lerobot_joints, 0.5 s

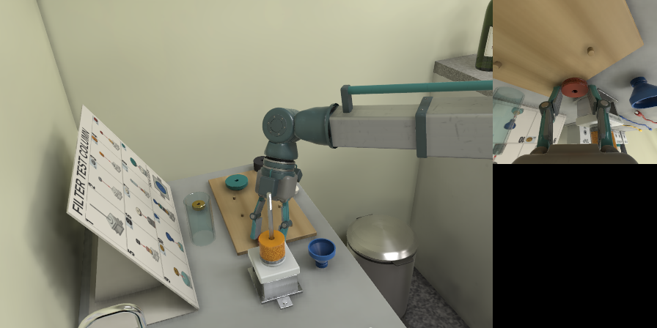R joints -45 81 129 129 25 -82 -93, 481 573 30, -29 30 -91, -71 -70 0, 45. Torso joints 654. Camera -158 760 600, 84 -20 -51, -28 -96 -8
{"j1.pos": -45.4, "j2.pos": 81.3, "j3.pos": 128.7, "j4.pos": 128.7, "j5.pos": 25.2, "j6.pos": -81.7, "j7.pos": -93.1, "grip.pos": 47, "t1.pos": 654.3}

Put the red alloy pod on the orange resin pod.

{"j1.pos": -45.6, "j2.pos": 88.2, "j3.pos": 116.8, "j4.pos": 116.8, "j5.pos": 24.5, "j6.pos": -83.6, "j7.pos": -80.6, "grip.pos": 35, "t1.pos": 654.3}
